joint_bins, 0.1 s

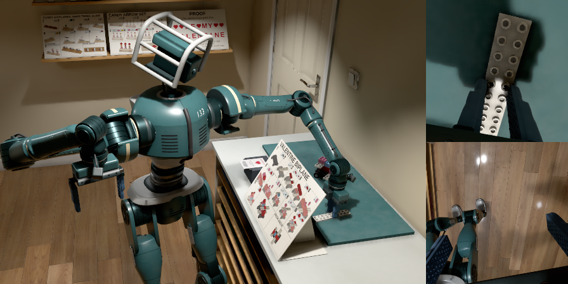R joints 135 80 -104 114 -69 114 -141, 331 -380 417, 0 0 -100, -2 -100 0, 110. L joints 67 83 -103 85 91 -54 80, 343 544 35, 0 0 -100, 98 -21 0, 25. Torso joints 470. Base. Camera 1366 -686 1136, -75 48 -46, 53 85 1

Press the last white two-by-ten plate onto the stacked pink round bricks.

128 128 128 128 128 128 128 255 132 133 131 133 126 121 128 33 128 128 128 128
